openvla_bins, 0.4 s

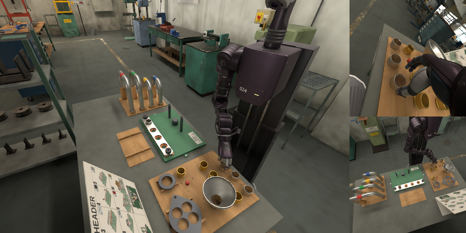R 255 231 831, -1 80 60, -2 60 -80, 54, tips 13 5 105, 20 72 106, 5 73 105, -8 34 56, -18 33 50. Base. Camera 741, 1 -80 -60

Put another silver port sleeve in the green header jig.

128 131 131 128 126 128 173 128 128 128 128 128 128 128 128 128 128 128 128 128 128 128 128 128 128
